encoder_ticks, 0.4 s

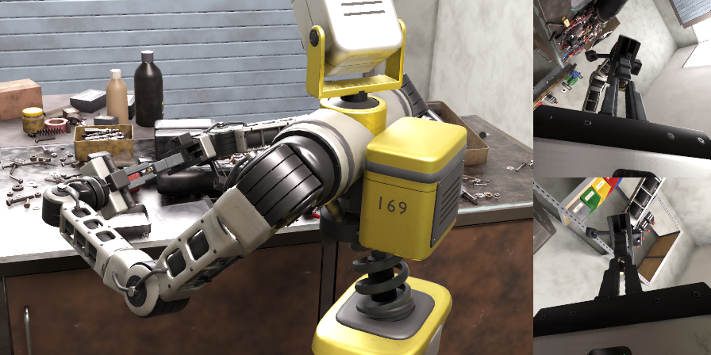R joints 50 50 -66 86 -16 50 110, 492 -96 1015, 15 99 0, -84 12 53, 9. L joints 40 2 -21 65 -77 80 -131, 497 -67 1015, -14 -99 0, 60 -9 80, 12. Torso joints 441. Camera -402 1095 1619, 44 -81 -39, -87 -48 3
2617,2616,1302,3026,1867,2613,3297,9,2498,2069,1809,2785,1168,2959,556,12,441

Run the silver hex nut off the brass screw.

2528,2580,1444,3022,1740,2642,2763,0,2504,2084,1781,2781,1199,2943,1166,0,442
